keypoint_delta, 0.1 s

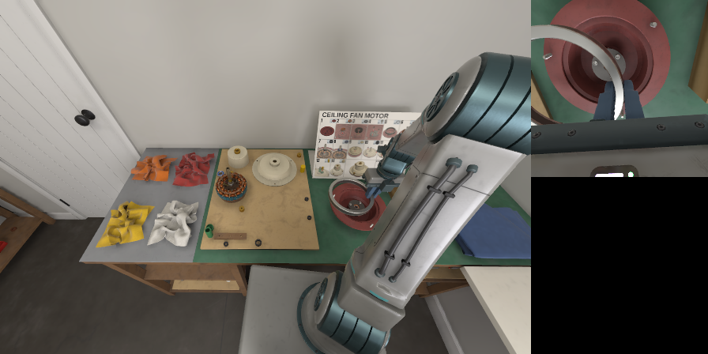R 387 590 408, 1 100 0, 100 -1 -1, 11. Base. Camera 717, 0 77 64, 100 0 0

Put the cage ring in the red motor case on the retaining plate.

R537502501509500500487500500 B500500500
